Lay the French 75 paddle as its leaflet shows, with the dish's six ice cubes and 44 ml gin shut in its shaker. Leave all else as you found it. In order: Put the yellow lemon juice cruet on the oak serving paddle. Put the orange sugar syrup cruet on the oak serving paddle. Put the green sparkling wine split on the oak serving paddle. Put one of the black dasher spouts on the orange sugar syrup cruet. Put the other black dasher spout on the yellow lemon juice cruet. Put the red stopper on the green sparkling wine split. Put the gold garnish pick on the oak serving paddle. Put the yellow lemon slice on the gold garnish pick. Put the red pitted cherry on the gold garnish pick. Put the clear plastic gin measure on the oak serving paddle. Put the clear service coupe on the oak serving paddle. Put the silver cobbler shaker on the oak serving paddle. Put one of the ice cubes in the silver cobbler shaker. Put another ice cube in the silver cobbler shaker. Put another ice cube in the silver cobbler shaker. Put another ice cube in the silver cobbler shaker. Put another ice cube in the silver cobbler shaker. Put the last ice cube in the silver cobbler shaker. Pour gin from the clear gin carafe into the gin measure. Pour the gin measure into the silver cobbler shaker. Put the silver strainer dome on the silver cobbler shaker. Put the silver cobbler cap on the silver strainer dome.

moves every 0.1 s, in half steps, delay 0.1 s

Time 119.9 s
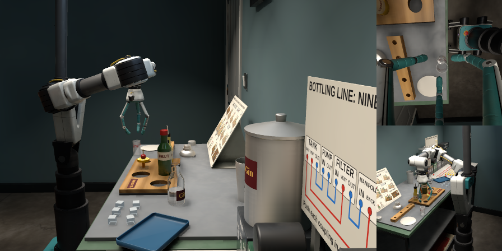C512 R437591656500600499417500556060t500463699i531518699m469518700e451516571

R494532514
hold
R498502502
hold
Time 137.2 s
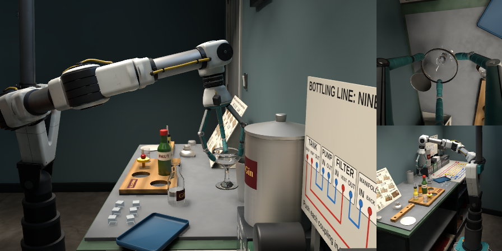C512 R524572504518598496418517555076t500457699i538523699m461523699e435518462

R416432579
R414436581502500502500
R411446585
R407456587
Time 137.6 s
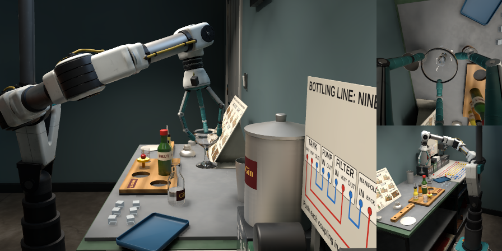C512 R509560518518598497418516555076t500456699i539522699m462523699e433512462

R407468589t500518497m522485495e498474512
R403480591
R403488591
R403494593
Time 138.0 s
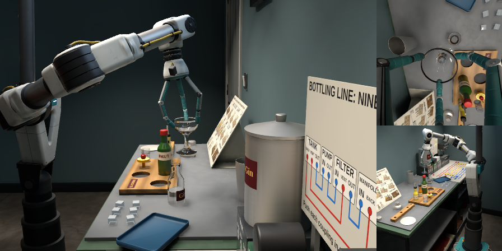C512 R493555533518598497418516555076t500456699i539522699m462522699e434507465

R403496591
R403496593
R403496593
R403496593
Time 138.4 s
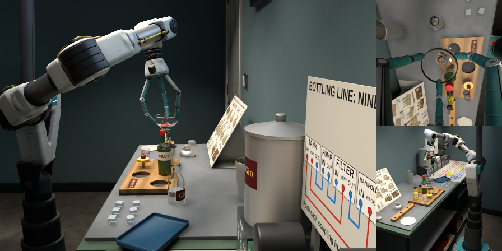C512 R476555550517598497418516555076t500456699i539522699m462522699e436504472

R403498591e516472552
R405502589502502502500e516474554
R418518577e516482550
R436536562e518498540
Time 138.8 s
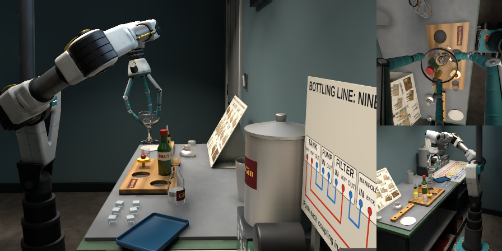C512 R459556566517598497418516556076t500456699i539522699m462522699e440498483

R458556540500500502500e518512524
R476568522
R488574510
R496576504
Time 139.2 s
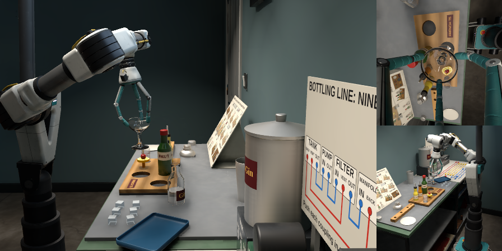C512 R452566573517599497419515556076t500456699i539522699m462522699e443501487

R498578502
R498576502
R498572502
R496562502
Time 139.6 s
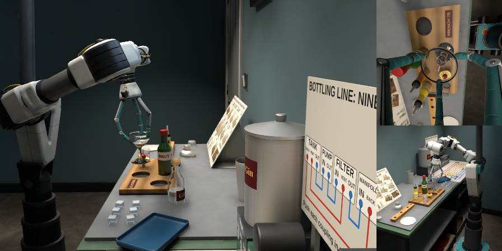C512 R452580573516599497418515556076t500456699i539522699m462522699e446508487

R496540502
hold
hold
hold
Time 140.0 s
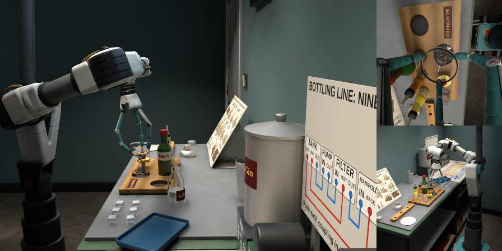C512 R452587573516599497418515556076t500456699i539522699m462522699e447510487

hold
Ri477486495m522484495
R500498502
R500500502
hold
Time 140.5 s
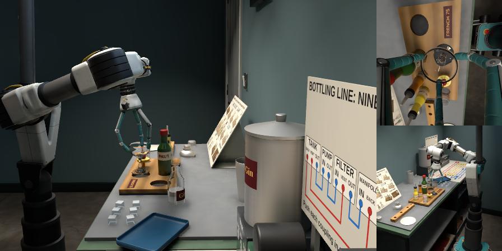C512 R452587573516599497418515556076t500456699i538522699m461522699e447511487

hold
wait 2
R500500502
R500504502
R500508502
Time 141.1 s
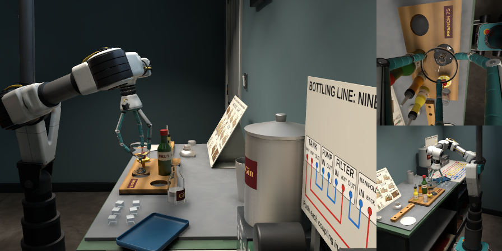C512 R453588573516599497418515556076t500456699i538523699m461522699e447511487

R498510502
R498510502
R498510502
R498510502
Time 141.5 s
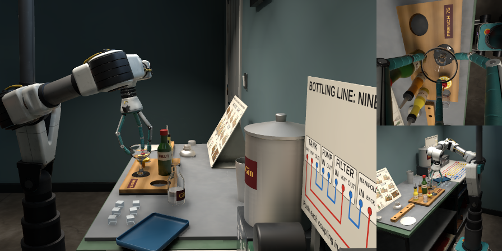C512 R453590573516599497418515556076t500456699i538522699m461522699e448512487

R498510502i478484495m523485495
R498510502
R498508502
hold
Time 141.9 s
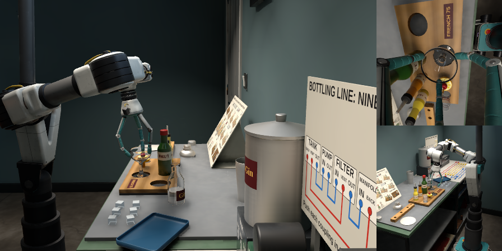C512 R453593573516599497418515556076t500456699i539522699m462522699e448513487

R496500504
hold
hold
R498498502
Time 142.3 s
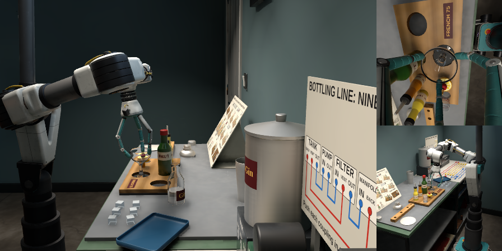C512 R453593573516599497418515556079t500454699i540523699m460523699e448513487

Rt500514498i482488497m517488497
Rt500505499i494496499m506496499
Rt500499500i501500500m499500500
Rt500499500i501501500m499501500
Rt500498500i502501500m499501500
Rt500498500i502501500m499501500
Rt500495500i505502500m495502500
Rt500494500i505503500m493503500
Rm495503500
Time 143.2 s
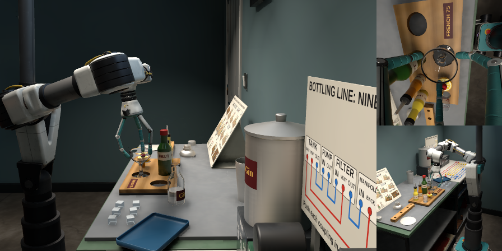C512 R453593573516599497418515556087t500450699i544525699m456525699e448513487

Rm498501500
R498494502
R498466502
R498432502
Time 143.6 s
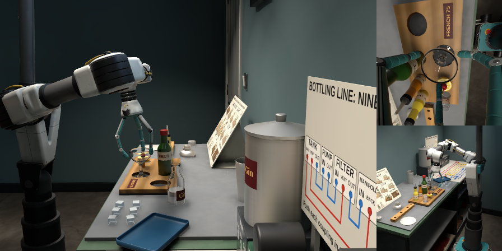C512 R453593573516599497418515556094t500447699i546526699m453527699e448513487

R498400502e478452490
R498386502e474444494
R498378502
R502380502
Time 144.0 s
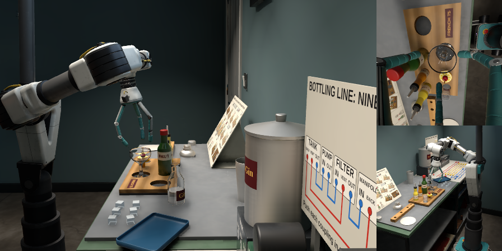C512 R453576573516599497418515556094t500447699i546526699m453527699e444503486

R518400490
R542430478t500499500i501501500
R574470460500500502500
R598502449
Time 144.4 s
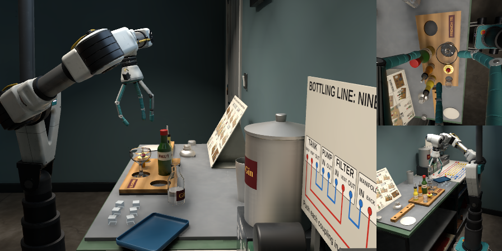C512 R457559570516599497418515556094t500447699i546527699m453527699e441500484

R612522441500500502500
R614528439
R614528439500500500500
R614528439500500500500
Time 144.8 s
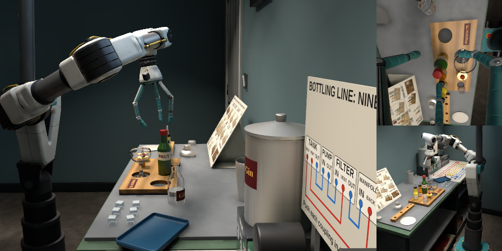C512 R477563559514599498418513556095t500446699i547527699m453527699e441507477

R614528439
R614528439502500500500e504530486
R614528439e508526496
R614528439500500500500e512524506
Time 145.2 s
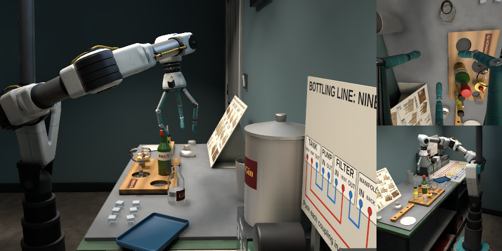C512 R498568548513599499418511556095t500446699i547527699m453527699e442513475

R614528439500498500500
R614528441
R614528439500500500500
R612526439
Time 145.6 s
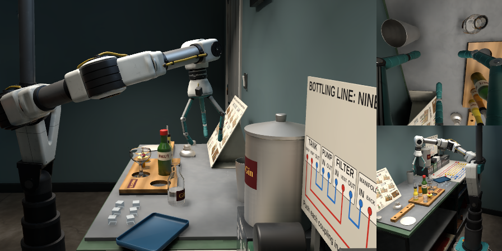C512 R519574537511599500417509555095t500446699i547527699m453527699e446517479

R612526439500500500500
R608524443
R594522451
R574516462
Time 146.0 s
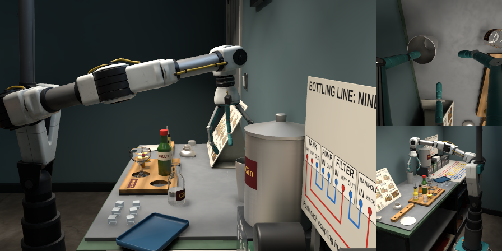C512 R539579525509600501417507555095t500446699i547527699m453527699e452522492

R542508480
hold
hold
hold
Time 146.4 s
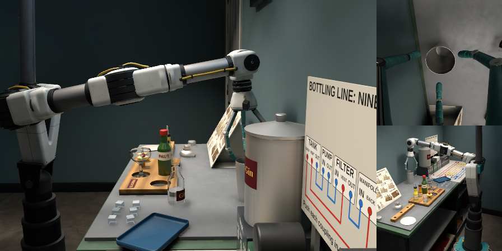C512 R547581521510599500417508555095t500446699i547527699m453527699e454523498

hold
R498498502500500500500
R496504502t500506500i495497500m505498500
R496516502
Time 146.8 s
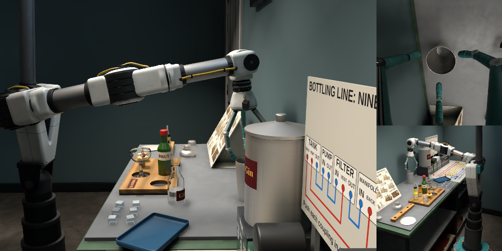C512 R547581521511599500417509555095t500446699i547527699m453527699e454523498

R494526502m505498500
R494532502t500506500i493496500m507496500
R496532502t500500501i499499500m501499500
R496532502
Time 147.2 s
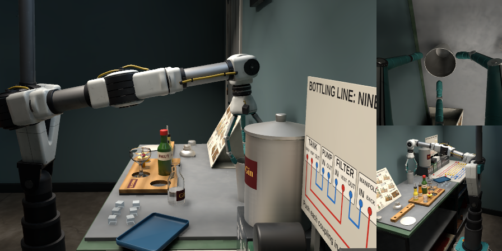C512 R547586521510599500417509555078t500455699i539523699m461523699e454526495

R496524502
hold
R496504502
hold
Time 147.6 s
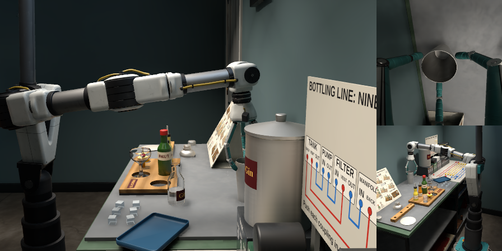C512 R547590521510599500417509555082t500452700i541523699m459524699e454527494

R496498502t500505499i496498500m504498500
hold
Rt500505500i496498500m504497500
Rt500505500i496498500m504497500
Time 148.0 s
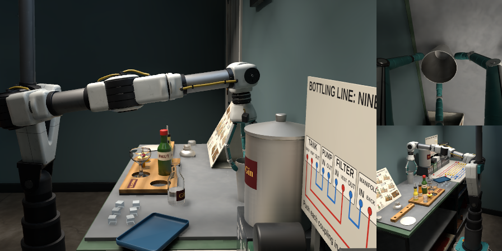C512 R547590521510599500417509555074t500456699i538522699m462522699e454527494

Rt500500501i496498500m504498500
Rt500505499i494496499m506497499
Rt500514498i483490497m517490497
Rt500523495i473484493m527485493
Rt500523495i471483492m529483492
hold
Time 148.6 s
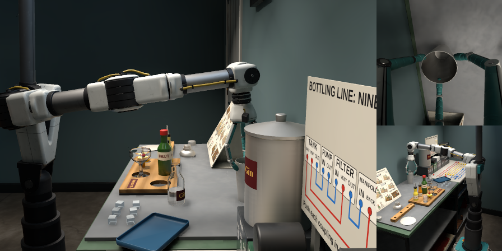C512 R547590521510599500417509555068t500460699i536521699m465521699e454527494

Rt500520496
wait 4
R496496502
hold
hold
R490470504
R478448508500498500500
R448442520500496500500
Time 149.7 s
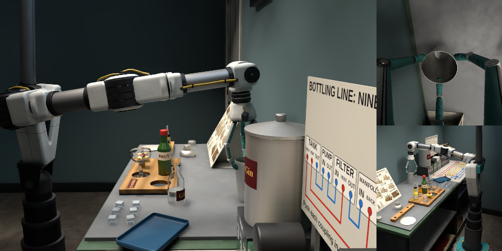C512 R546587521510599500417509555068t500460699i536521699m465521699e453525493

R416458529500494500500
R392474537500494500500
R380482541500492502500
R376484545502492502500
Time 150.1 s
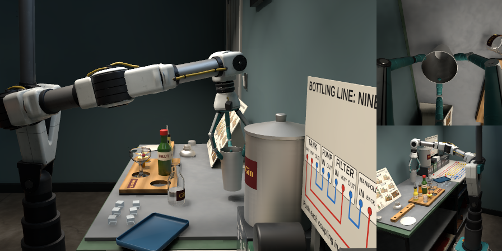C512 R530581527511599500415509552068t500460699i536521699m465520699e447522479

R376486547502492502500e466490440
R376484545502492502500
R376484545500492504500
R376484545500492504500
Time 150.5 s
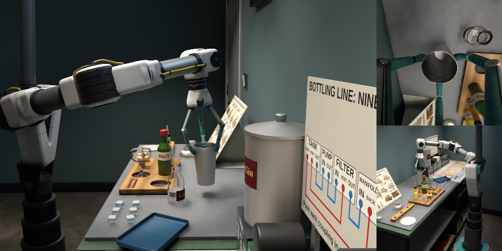C512 R508579535511599501412509548068t500460699i536521699m465520699e441519469

R376486545500492504500m528484492
R376486545500492504500
R378486545500492502500
R386492543500494502500e486488486
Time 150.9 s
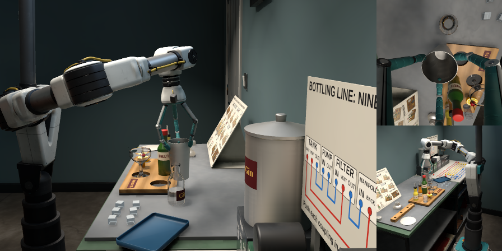C512 R486577543510599502410509543068t500460699i536521699m465521699e437518464

R398502537502494502500
R430520528
R462538516
R486534506
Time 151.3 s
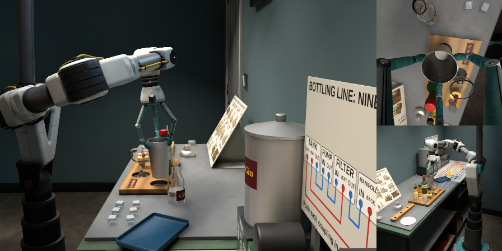C512 R472580548510599502409508541068t500460699i536521699m465521699e436518463

R496518502500498502500
R496502502
hold
hold
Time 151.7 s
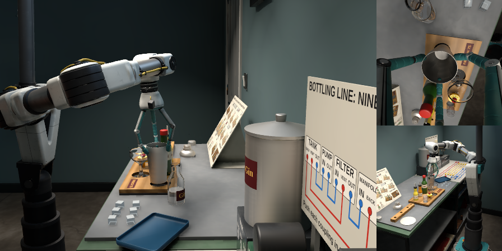C512 R472583548509600503409507540068t500460699i536521699m465521699e436519463

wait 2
R498498502
R500502500
R502506500
R500510500
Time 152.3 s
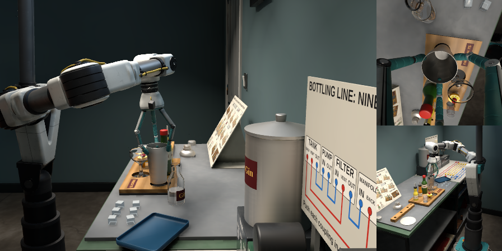C512 R472584547509600503409507540068t500460699i536521699m465521699e436519463

R500510500
R498510502
R498510502
R498510502
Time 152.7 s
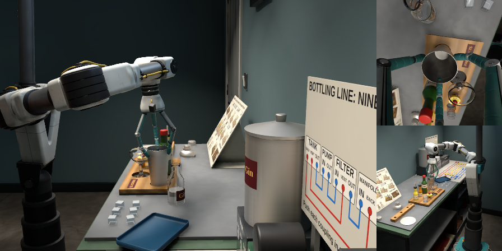C512 R472586547509600503409507540068t500460699i536521699m465521699e437521462

R498510502
R498510502
R496508502
hold
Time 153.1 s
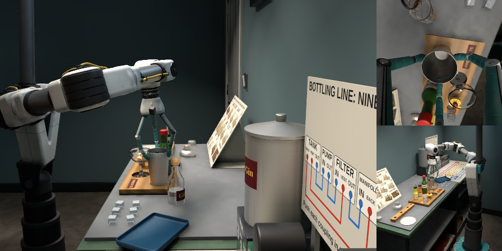C512 R472588547509600503409507540068t500460699i536521699m465521699e437522462

hold
R498500502t500515497i478487495m522488495
Rt500505499i492495499m507496499
Rt500499500i501500500m499500500
Rt500499500i501501500m499501500
Rt500499500i502501500m499501500
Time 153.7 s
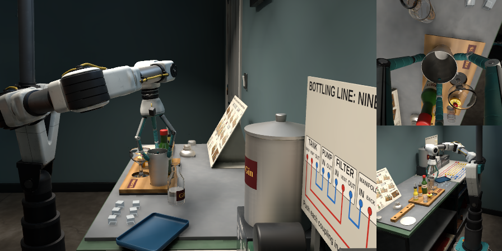C512 R472589547509600503409507540073t500458698i537522699m463522699e437522462

Rt500498500i502501500m499501500
Rt500494500i505503500m495503500
Rt500493500m494504500
Rt500495501i504502500m495503500
Rm498501500
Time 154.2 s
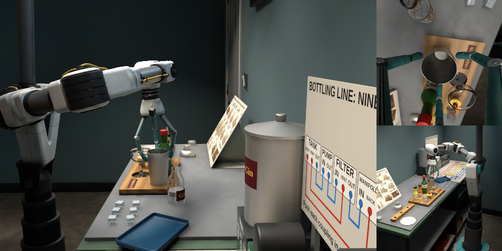C512 R472589547509600503409507540087t500450699i543525699m457525699e437522462

R498492502
R498470502
R498442502
R494424496500502500500
R490420482t500503500i498498500m502498500
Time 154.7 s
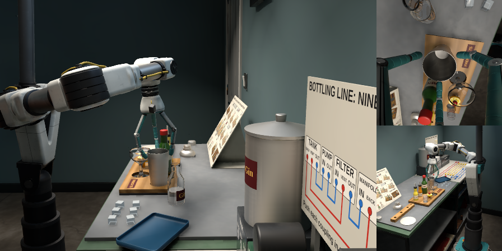C512 R472583547509600503409507540087t500450699i543525699m457525699e436519462

R480438454498504502500t500508500i493496500m507495500
R470462424498506504500t500512500i490494500m510494500e444492440
R461494400498510506500t500512500i490494500m510494500e430512424
R457520390498512506500t500512500i490494500m510494500
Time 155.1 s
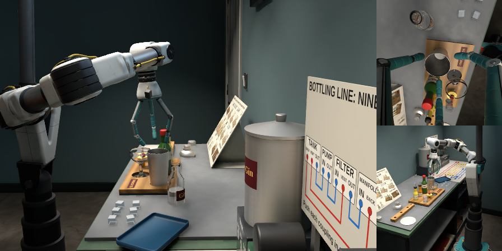C512 R469573538508600502410506543067t500461700i535520699m465520699e428517454

R459552396498512508500t500512500i490494500m510494500
R465576408498512508500t500505500i491495500m509495500
R468596426498512508500t500505500i496498500m504498500
R474606440498512506500t500501500i500500501
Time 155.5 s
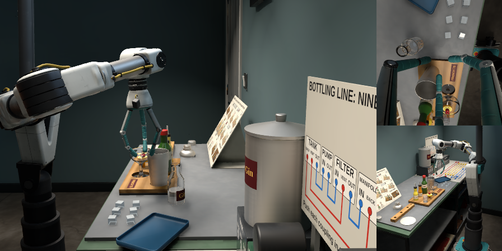C512 R462583519504600501413503550041t500472700i523513699m477513699e415526441

R478608452498510506500t500508498i494496498m507496498
R482600462498508504500t500501500i498499500m501499500e460542470
R488586476498506502500t500504499i494497499m505497499e472532480
R492570488t500497501i502501501m498502501e484522490
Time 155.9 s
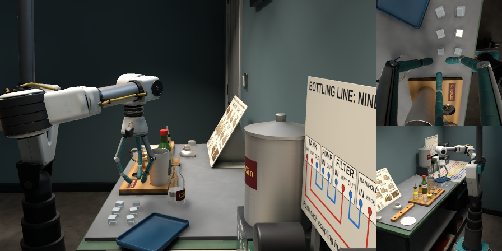C512 R458602510500600500416500555033t500477699i520512699m480511699e409534436

R496542498
R498520502500500500500m497502501
hold
hold
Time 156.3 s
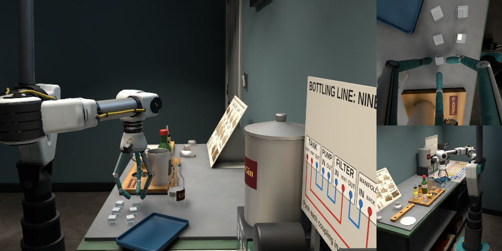C512 R458610509500600500417500555036t500475699i521512699m479513699e408535436

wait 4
R500498502
hold
hold
hold
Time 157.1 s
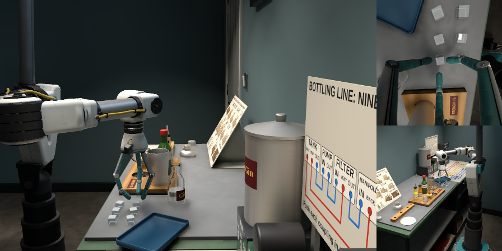C512 R458610509500600500417500555037t500475699i521512699m479513699e408535436

R496506502500484500500
R494516500500472500500t500504499i495497499m506497499
R494530500500472500500t500501500i499500500m501499500
R494536500500482500500t500503499i496498499m504498499
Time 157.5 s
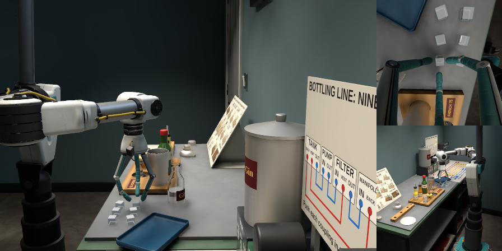C512 R457613509500600500411500545031t500478699i519511699m482511699e408536435

R496526502t500499501i502501501m498501501
R498512502500496500500
Ri502501501
Rt500503500i498499500m502498500
